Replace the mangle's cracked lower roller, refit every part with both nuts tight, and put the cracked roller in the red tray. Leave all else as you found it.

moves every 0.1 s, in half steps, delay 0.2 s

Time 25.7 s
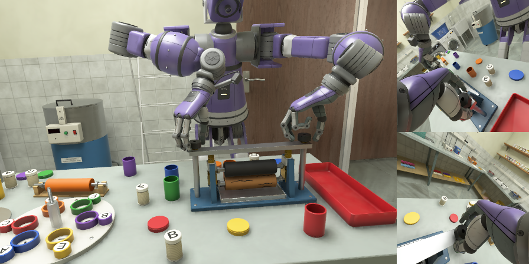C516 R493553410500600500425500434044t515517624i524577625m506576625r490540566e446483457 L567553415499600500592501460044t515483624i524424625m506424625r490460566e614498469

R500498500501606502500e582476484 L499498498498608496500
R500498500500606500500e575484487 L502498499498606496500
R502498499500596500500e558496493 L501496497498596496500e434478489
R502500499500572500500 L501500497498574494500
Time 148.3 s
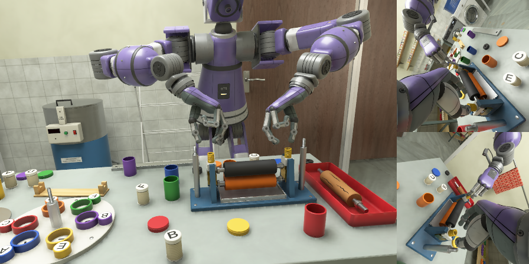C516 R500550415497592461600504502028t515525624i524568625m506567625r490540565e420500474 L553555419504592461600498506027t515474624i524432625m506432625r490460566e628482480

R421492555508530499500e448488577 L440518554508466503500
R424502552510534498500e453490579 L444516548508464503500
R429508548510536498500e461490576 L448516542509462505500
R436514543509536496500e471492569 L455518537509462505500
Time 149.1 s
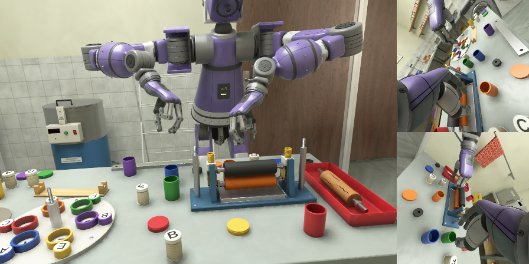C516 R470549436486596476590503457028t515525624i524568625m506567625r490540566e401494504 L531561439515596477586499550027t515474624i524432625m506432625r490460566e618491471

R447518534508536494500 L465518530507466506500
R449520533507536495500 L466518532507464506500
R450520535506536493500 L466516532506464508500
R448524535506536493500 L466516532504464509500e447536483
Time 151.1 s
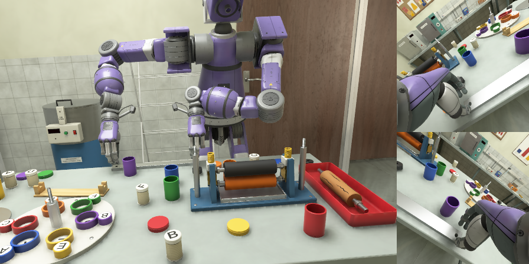C516 R417585473500600500506500400028t515525624i524568625m506567625r490540566e402490554 L490585478500600500494500600027t515474624i524432625m506432625r490460566e560544478

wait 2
Rt500494500i500506500m500507500 L500502500t500506500i500494500m500494500
R500504500t500491500i500509500m500510500 L500504500t500509500i500491500m500491500e503512512
R500514500 L500514500500498500500m500492500e506522524
R502524499501502502500 L502524499e508528529
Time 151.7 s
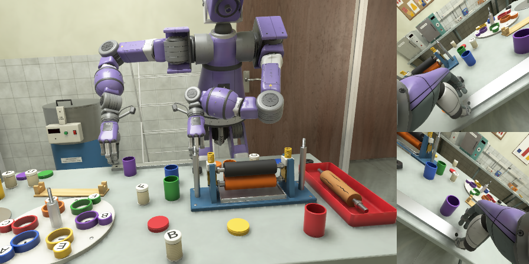C516 R417585473500600500507500400030t515524624i524569625m506569625r490540566e402490554 L490585478500600500495500600029t515475624i524431625m506431625r490460566e560545479

R501526497 L500526500e507524525
R499522498500500500500 L500524500e506518519
R500516500 L499518498e505514517
R501512502 L500514500e504512515
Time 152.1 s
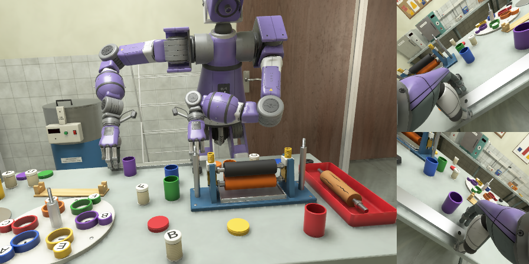C516 R417590473499600500506500400046t515517624i524577625m506577625r490540566e402494553 L490590478500600500494500600045t515483624i524423625m506423626r490460566e561550484

R500506500 Le502508510
hold
hold
hold
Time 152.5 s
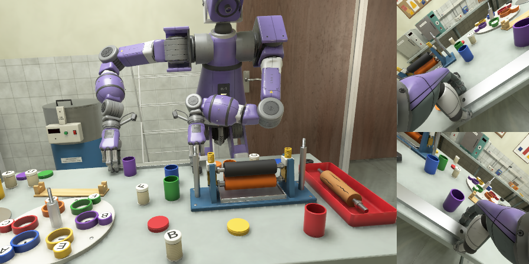C516 R417592473500600500506500400046t515516624i524577625m506577625r490540566e401496553 L490592478500600500494500600045t515483624i524423625m506423625r490460566e562552487

Rt500506500i500494500m500495500 Lt500493500i500505500m500506500
Rt500512500i500489500m500490500 Lt500488500i500511500m500511500
Rt500512500i500488500m500489500 Li500512500m500512500
Rt501504500i499498500m500499500 Lt501488497i499505499m500506498r500500499
Rt502518495i498492498m500494498r500501498 Lt503471489i498511496m499512494r500500497
Rt504535486i498484494m499486494r500500497 Lt505457479i497519493m499519490
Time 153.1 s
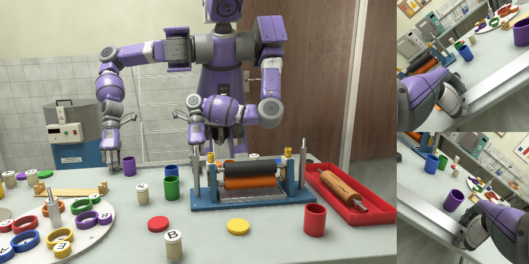C516 R417592473500600500506500400029t515525624i524569626m506569625r490540566e401496553 L490592478500600500494500600029t515475625i524431626m506431626r490460566e562552488

Rt505542480i498478492m499480491r500500497 Li498521493r500500497
Ri497477491r500500497 Lt505459480i498523492m499523490r500500497
R500500500t505541480i497475491m499478491r500500497 Le499494492
Rt505540481i497476492r500500497 Lt505462482i497521493m499521491r500500497e496484480
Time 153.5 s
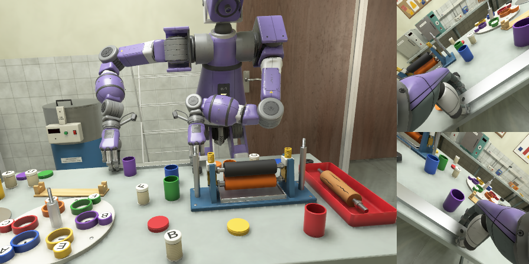C516 R417592473500600500506500400026t515528624i524569625m506569625r490540564e401496553 L490593478500600500494500600026t515472623i523431625m506431625r490460563e562553488

Rt504537483i497478492m500481492r500500497 Lt504465484i497519494m499519492r500499497e495476472
R500496500t504534486i497481494m500483494r500501497 L500494500t503467486i497517495m499517493
R500486500t503530488i498483495m500486495r500501497 L500486500t503469488i498516496m500516494r500499498
R502466499t503528489i498484495m499487495 L502466499t503471489i498515496r500499498
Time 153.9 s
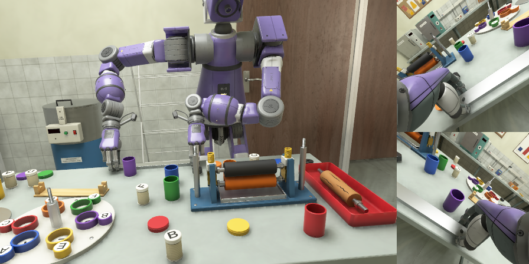C516 R417592473500600500506500400025t515528624i524568625m506568625r490540560e401496553 L490593478500600500494500600026t515472624i524432625m506431625r490460559e562550484

R506442498t502525491i498485496m499488495r500501498 L503440497t503472489m500515494e487446449
R510424493t502524492i498486496m499488496 L508424492t503473490i499514496r500499499e478388407
R519410483t502523492m499489496r500501499 L521410482t503474491m499514495r500499499e484364402
R532406473t502522493i498487496r500501499 L533406475t502475491i499513496e505376424
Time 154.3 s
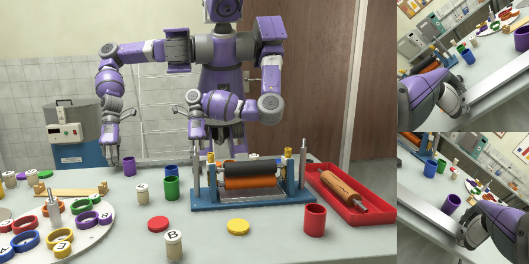C516 R417587473500600500506500400026t515527624i524568625m507569625r490541557e402491554 L490588478500600500494500600026t515472624i523431625m507431625r490458557e560545479

R546408465 L546408465e533398445
R555416457t502525492i498486496m500488496 L555416457m499513495e554414459
R560430448t502528490i499485496m500487495 L562428447t502474491m499514495e570408466
R567440443t502529489i498484495 L567438443t503472490i498514496m499515494e580390473
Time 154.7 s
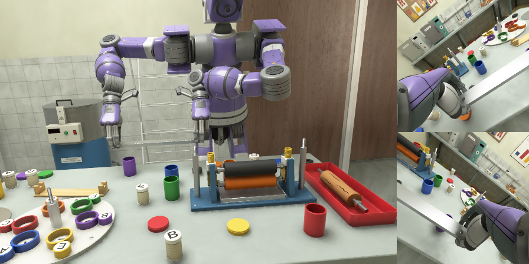C516 R422568469500600500506500400026t515527624i524568625m506568625r490543556e403483555 L495569473500600499494501600026t515473624i524431625m507431625r490457556e562519462

R572448439 L573448441t503471489i498515496e590386486
R575456437i498484495 L575454437e598414501
R579464436 L581462435e609448516
R583470434 L582468432499500498500e609468525
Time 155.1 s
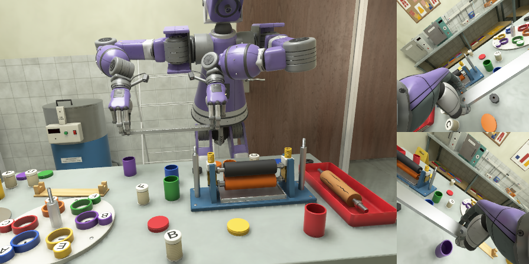C516 R437553456500600500506500400026t515527624i523568625m506568625r490543555e399487544 L511553461500600500494500600026t515473624i524431625m506431625r490457556e579498457

R584476432 L582476432e599476534
R583480430 L584482432e598482541
R582486432 L582486432e593498545
R584490432 L586490431t502472490
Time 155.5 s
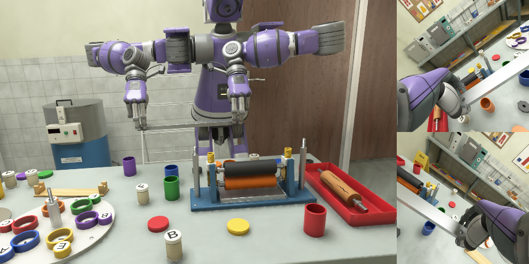C516 R455546442500600500506500400026t515527624i524568625m506568625r490543555e398491518 L528546446500600500494500600026t515472624i524431625m506431625r490457556e601489462

R583496434 L584498432
R583500434 L582500432
R582506432 L582506432
R579510436e566506415 L579510436e539500536
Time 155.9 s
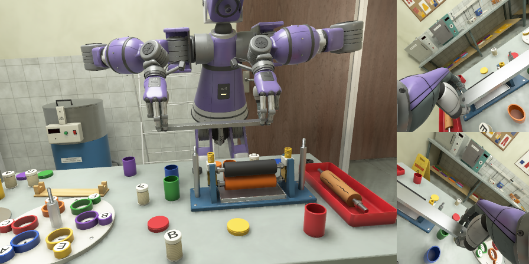C516 R473544427500600500506500400026t515527624i524568625m506568625r490543555e407494492 L546544432500600500494500600026t515473624i524431625m506431625r490457556e619489472

R565514448 L565514448
R547516463t502528490i498485496 L548514460
R527518477 L529516477
R516514487 L516514487
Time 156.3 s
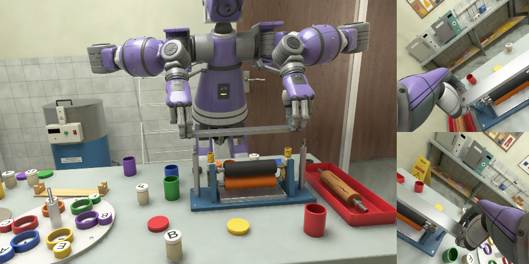C516 R489546414499600501506501400026t515527624i524568625m506568625r490543555e420496474 L562547418500600500494500600026t515473624i524432625m506431625r490457556e627490479

R507508495 L507510495
Rt502527490
hold
Rt502526491m499488495
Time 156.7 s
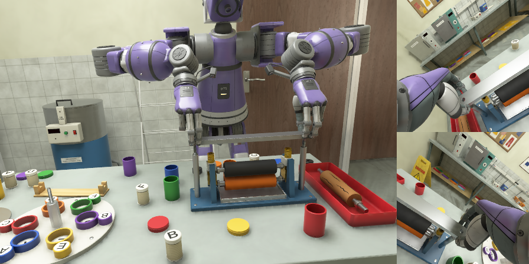C516 R493549411499600500506500400026t515527624i524568626m506568625r490543555e424498470 L567550415500600500494500600026t515473624i524432625m506431625r490457556e629492481

R500498500
L500498500
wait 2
R498502501497500499500 L499502503498500501500
R498508501496498500500 L497506503496500500500
R498516501 L499514503
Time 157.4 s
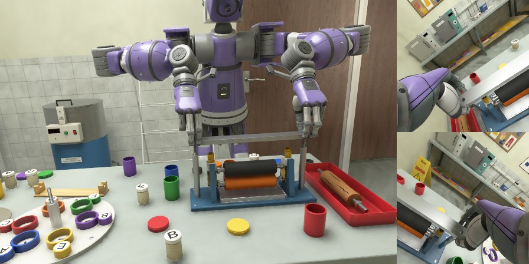C516 R493550411500600500506500400026t515527624i524568626m506568625r490543555e424498470 L567550415500600500494500600026t515473624i524432625m506431625r490457556e629492481

R500520500 L500520500
R500522500 L500524500
R500522500 L500524500
R501518502 L500518500
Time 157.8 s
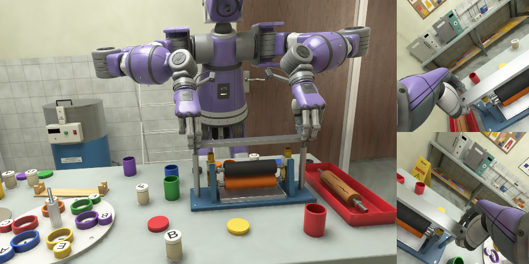C516 R493553410500600498507498400026t515527624i524568626m506568625r490543555e424500471 L566553415500600498494502600026t515473624i524432625m506431625r490457556e629493481

R501514502 L500514500
R500506500
hold
hold
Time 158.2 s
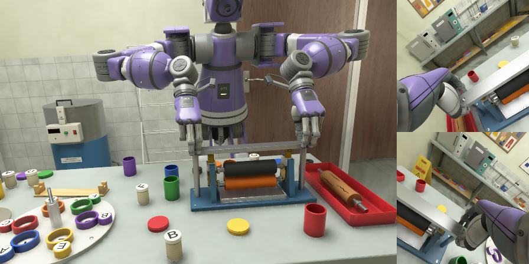C516 R493557411500600498507498400026t515527624i524568626m506568625r490543555e424502471 L567557415500600498494502600026t515473624i524432625m506431625r490457556e628496481

Rt500514496i499492498m500494498 L501502502t501486496i499507498m500507497
Rt500499500i500499500m500499500 Lt500501500i500501500m500501500
Ri500501500m500501500 Li500499500m500499500
Rt500499500i500502500m500502500 Lt500501500i500498500m500499500
Rt500499500i500502500m500502500 Lt500501500i500498500m500498500
Rt500498500i500503500m500503500 Lt500502500i500497500m500497500
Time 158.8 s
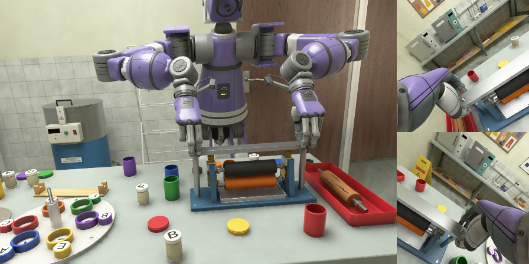C516 R493557411500600498507498400029t515525624i524569626m506569625r490543555e424502471 L567557415500600498494502600029t515475624i524431625m506431625r490457556e629496481

Rt500491500i500507500m500507500r500499504 Lt500509500i500493500m500492500r500501504
Rt500493500i500505500m500506500r500499505 Lt500508500i500494500m500494500r500502506
Rm500503500r500499505 Lt500505500i500497500m500497500r500502508
Rr500499506
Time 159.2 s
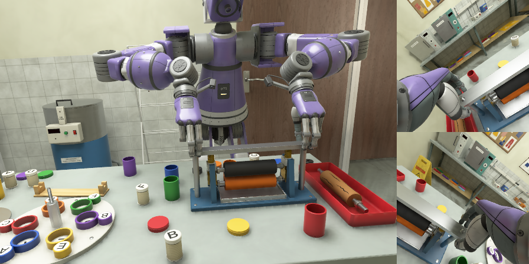C516 R493557411500600498507498400040t515520624i524575626m506575625r490542557e424502471 L567557415500600498494502600040t515480624i524425625m506424625r490458558e629496481

Rr500499505 Li500501500m500501500r500500504
Rr500499504
Rr500499502
Lr500500501
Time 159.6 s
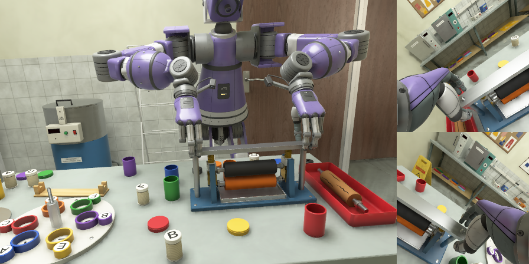C516 R493557411500600498507498400044t515517624i524576626m506576625r490541564e424502471 L567557415500600498494502600044t515483624i524424625m506423625r490460565e629496481

R500490500 L500488500
R500472500 L500470500
R499458503e496476500 L502458504500498500500e503474503
R499454509500498500500e496470500 L505454513500494500500
R499462518500494500500e490480507 L514466527500486500500
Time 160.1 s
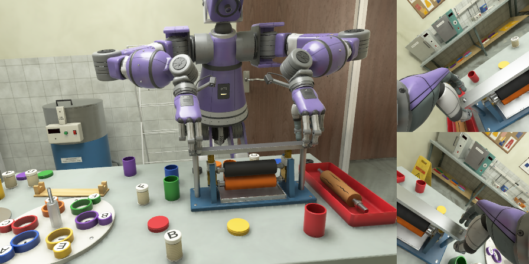C516 R493554411500600498507498400044t515517624i524576626m506576625r490540566e424501471 L567554415500600498494502600044t515483624i524424625m506424625r490459566e629495481

R499476529500492500500e484490513 L523488543500478500500
R499492539500488500500 L526506552500470500500
R500508550500482500500 L525520548502466499500
R499518553500476500500 L521526543503462501500
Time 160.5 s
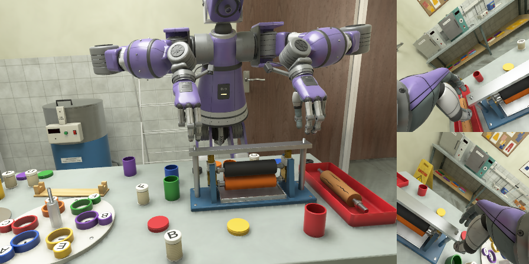C516 R493546414500600498510498401044t515517624i524576626m506576625r490540566e422496472 L569548421500600497484503599044t515483624i524424625m506424625r490459566e631491483

R498524551502474499500 L518526538500462500500
R498526546503472501500 L517526534500462500500e492510492
R500528541503472501500 L515524530502462499500
R500528537502472499500 L514524529502462499500
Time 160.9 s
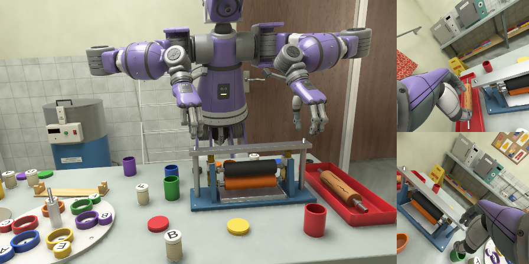C516 R493549425500600498526498403044t515517624i524576626m506576625r490540566e416498479 L574552430501600498458502591044t515483624i524424625m506424625r490459566e632494485

R500528535502472499500 L514526529502464499500
R497528534500472500500 L514526529503462501500
R499528533500472500500 L514526527501462502500
R501530532502472499500 L514524527500462500500
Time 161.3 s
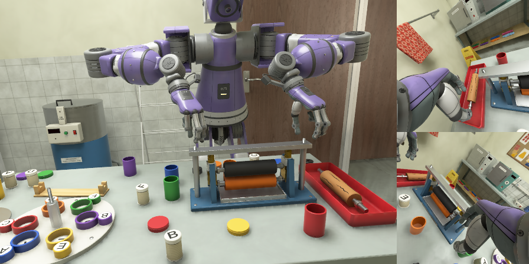C516 R493555433500600499545499411044t515517624i524576626m506576625r490540566e412499484 L578558437501600499435502576044t515483624i524424625m506424625r490459566e630497483

R499532533502472499500 L514526527502462499500e490518491
R499532533500472500500 L514526527502462499500e489508489
R499534533500472500500 L514528529500462500500e492502491
R501536532500474500500 L514528529500464500500e494508496
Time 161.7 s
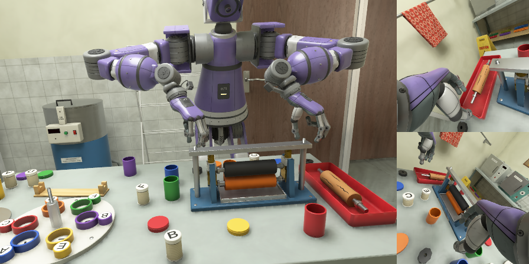C516 R493562440500600499563499422044t515517624i524576626m506576625r490540566e409500489 L581563443501600499416501555044t515483624i524424625m506424625r490459566e628502481

R499542533503474501500 L514532529501464502500e496518502
R498548536503474501500 L518536532501462502500
R499554538500476500500 L519538535502462499500
R501550532500480500500 L521542539500464500500
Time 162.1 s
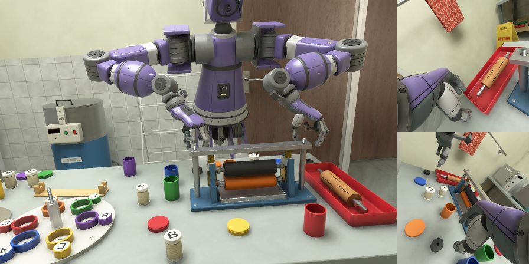C516 R493570448500600500578500437044t515517624i524576626m506576625r490540566e407502492 L584569449500600499404500529044t515483624i524424625m506424625r490459566e627504481

R499544524500486500500 L520548542500470500500
R499534513e504504494 L518546536501480502500
R501528506500498500500e504506494 L513538525500488500500
R501516502 L508522514
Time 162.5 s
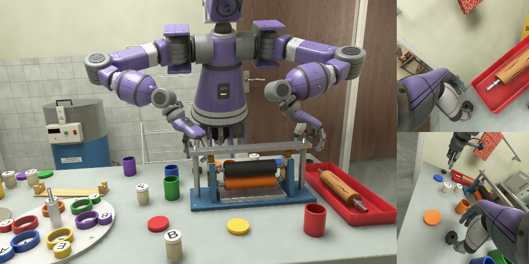C516 R492579454500600500585500448044t515517624i524576626m506576625r490540566e407505493 L587577456500600500400500506044t515483624i524424625m506424625r490459566e628511484

L502510506
R500502500
hold
R500500500
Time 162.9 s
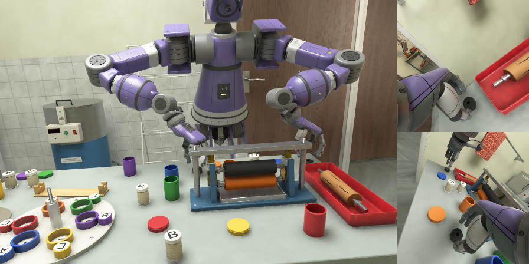C516 R492584455500600500586500450044t515517624i524576626m506576625r490540566e408506493 L590584461500600500400500498044t515483624i524424625m506424625r490459566e629514486

hold
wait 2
L500496500500514500500
L500492500500528500500
L502492499500536500500e514480507
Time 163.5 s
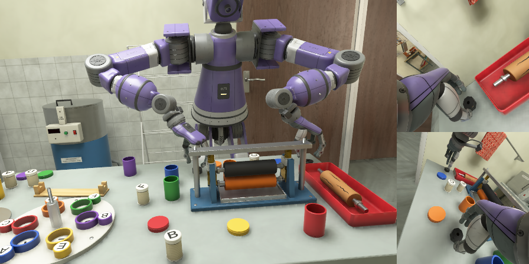C516 R492584455500600500586500450044t515517624i524576626m506576625r490540566e408506493 L590584461500600500400500499044t515483624i524424625m506424625r490459566e629514486

L502494499500536500500
L500498500502536499500
L500500500502536499500
L500502500500536500500
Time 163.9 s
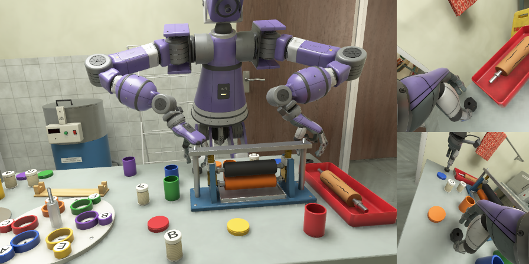C516 R492584455500600500586500450044t515517624i524576626m506576625r490540566e408506493 L590582461500600500402500522044t515483624i524424625m506424625r490459566e631510487

L500504500500534500500
L501506502500534500500
L500508500500532500500
L500506500500520500500e510490509
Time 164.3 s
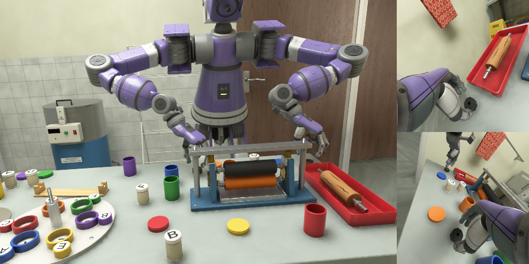C516 R492584455500600500586500450044t515517624i524576626m506576625r490540566e408506493 L590583461500600500412500547044t515483624i524424625m506424625r490459566e634509491

hold
hold
hold
L502500499500500500500
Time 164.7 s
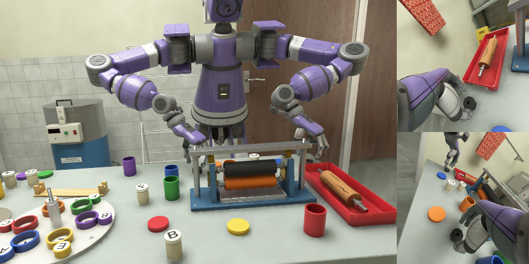C516 R492584455500600500586500450044t515517624i524576626m506576625r490540566e408506493 L590584461501600500420500560044t515483624i524424625m506424625r490459566e636507493

hold
hold
hold
R502512499500510500500 L500514500498502501500
R501524497500518500500 L500526500498504501500
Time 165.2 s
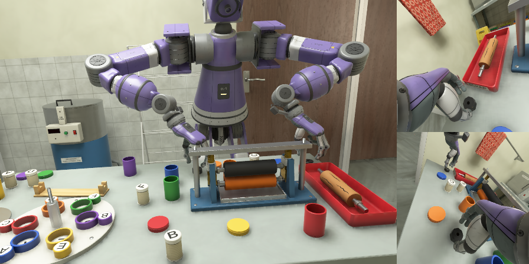C516 R492584455500600500586500450044t515517624i524576626m506576625r490540566e408506493 L590584461500600501420500560044t515483624i524424625m506424625r490459566e636507493

R501530497500514500500 L500530500
R500526500 L500524500
R500520500 L500520500
R500514500 L500514500
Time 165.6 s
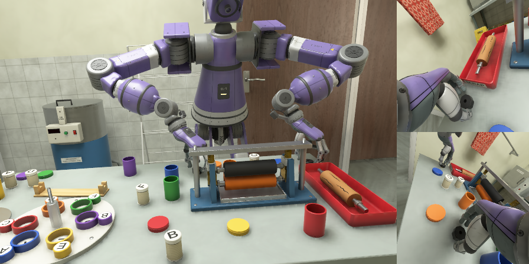C516 R493589455500600500582500442044t515517624i524576626m506576625r490540566e409509493 L590589460500600500421500561044t515483624i524424625m506424625r490459566e636509493

R500508500 L500508500
hold
hold
hold
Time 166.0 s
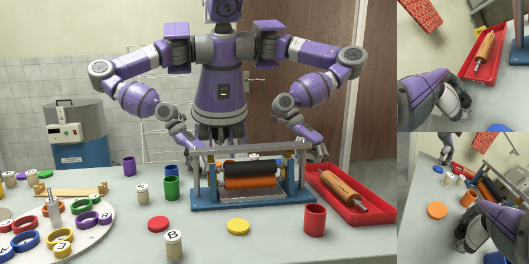C516 R492592455500600500582500442044t515517624i524576626m506576625r490540566e409511493 L590592460500600500421500561044t515483624i524424625m506424625r490459566e635511493

Rt500506500i500493499m500495500 Lt500495500i500505500m500506500
Rt500511500i500488499m500489500 Lt500489500i500511500m500511500
Rt500512500i500489500m501488500 Lt500489500i500512500m500512500
Rt501502500i500499500m500499500 Lt500499500i500501500m500501500
Rt501507498i499498499m500499499r500500499 Lt501494498i499501499m500502498r500500499
Rt502514496i499495498m500496497r500500497 Lt501486496i499504498m500505497r500500497
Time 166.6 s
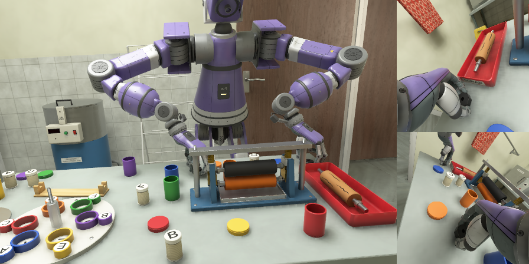C516 R492592455500600500582500442028t515524625i524567625m506568625r490540566e409511493 L590591460500600500421500561028t515476624i524432626m506432626r490459566e635511493

Rt501517495i499492498m500493497 Lt502483496i499508498m500508497
Rt501515496r500500497 Lt501485496r500500497
Rt501515496i499490497m500491497r500500497 Lt501484496i499509498m499509497r500500497e499490492
Lt500490498i499506499m499507498e496482485
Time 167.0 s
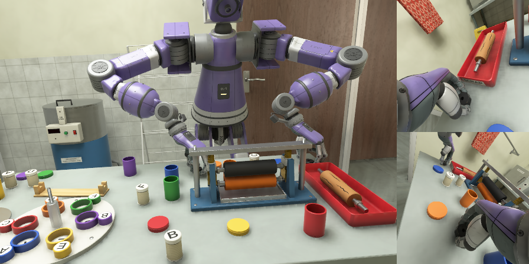C516 R492592455500600500582500442026t515527624i524568625m506568625r490540563e409511493 L590591460500600500421500561026t515473624i524432625m507432625r490459564e635511493

Ri498490498r500500497 Lr500500497e494478481
R500496500 L498496501
R500488500i498491498m499492498r500501497 L498488501r500499497
R501472497500496500500 L499474498
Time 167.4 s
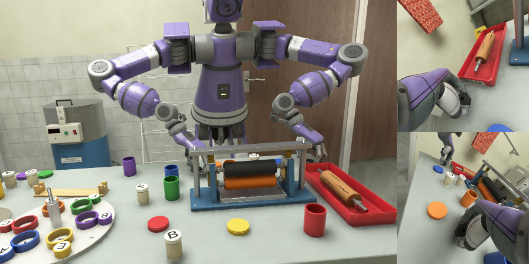C516 R492591455500600500582500442025t515527624i524567625m507568624r490540560e409511493 L590591460500600500421500561026t515474624i524433625m506433625r490459561e634508490

R501448491500486500500 L498460496500498500500
R500438485500476500500t500516496r500501499 L496452491500492500500m500505499r500499498
R498444481502468499500 L492446482500484500500
R500456478503462501500 L488448477500478500500e487476475
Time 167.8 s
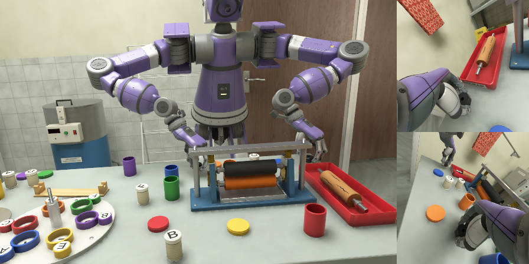C516 R493585454500600500584500446025t515527624i524567625m506568625r490541557e408507493 L590586460500600500421500561026t515474624i523433625m506433625r490458557e635505490

R502464480500460500500r500501499 L488454477500476500500t500489497r500499499e480472467
R501468482500460500500 L488460477502476499500
R499472483500462500500 L489468479502476499500
R501474482500462500500 L489472479500476500500t499489498
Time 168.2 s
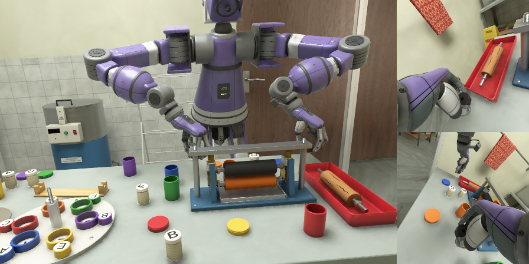C516 R493575450500600500595500470025t515526624i524566625m506568625r490542556e409500489 L588575456500600499413500549026t515474624i523433625m506433625r490457556e633500486

R501476482500460500500 L489474479500476500500
R501476482500460500500e520492470 L489474479500476500500
R502478484500460500500 L489476479500476500500
R502480484500462500500 L490478481500476500500e480486478
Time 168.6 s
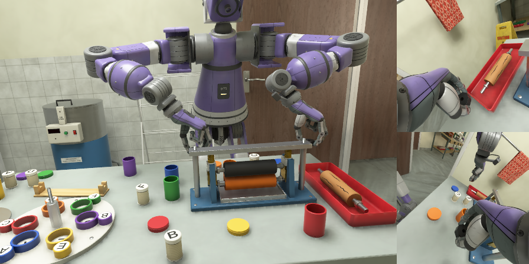C516 R493570446500600500600500498025t515526624i524566625m506568625r490543556e412498484 L585569451500600500405500533026t514474624i523433625m506432625r490457555e629499481

R501480482500460500500 L490478481500476500500e477474477
R499484483500462500500 L490480481500476500500t501488497m500507498e477470477
R501484482500462500500 L491482480500476500500e475466476
R501482482501462502500 L491482480500476500500e475468478
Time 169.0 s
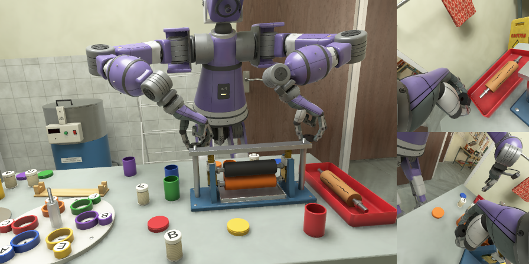C516 R493565443500600500596500527025t515526624i524566625m506568625r490543556e416497478 L583564447500600500401500515026t514474624i523433625m506432625r490457555e624496476

R501482482501462502500 L490480481500476500500e474468481
R499484483500462500500 L490480481500476500500e472468481
R499484483500462500500 L489482479500476500500e473468483
R501484482500462500500 L490484481500476500500e473472483
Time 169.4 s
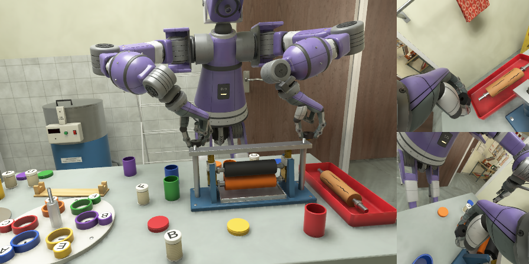C516 R493561439500600500585500552025t515526624i524566625m506568625r490543556e423497471 L581560443500600500400500497026t514474624i523433625m506432626r490457555e619489472

R503482481500460500500 L489482479500476500500e469468483
R501486482501462502500 L487484480503478501500e461448484
R500482480498462501500 L488482477500478500500e436410484
R498486481498462501500 L490482476500476500500t501485496i499507498m500508497e431410486
